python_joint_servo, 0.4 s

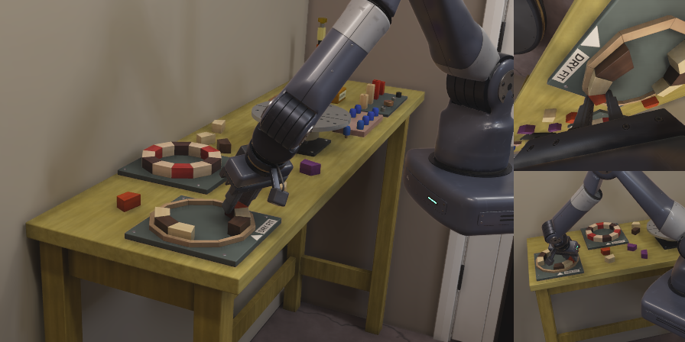R joints -25 53 82 -43 55 119, 556 94 37, 23 -51 -83, 91 41 -1, 25. Torso joints 541. Base. Camera 807 1270 552, -22 -91 -35, -98 22 5
arm.servo_j([-0.436, 0.921, 1.427, -0.750, 0.957, 2.074])
arm.gripper.move(0.025)
torso.move(0.541)
base.move(0.000, 0.000, 0.000)

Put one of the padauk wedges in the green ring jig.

arm.servo_j([-0.437, 0.924, 1.423, -0.748, 0.963, 2.077])
arm.gripper.move(0.040)
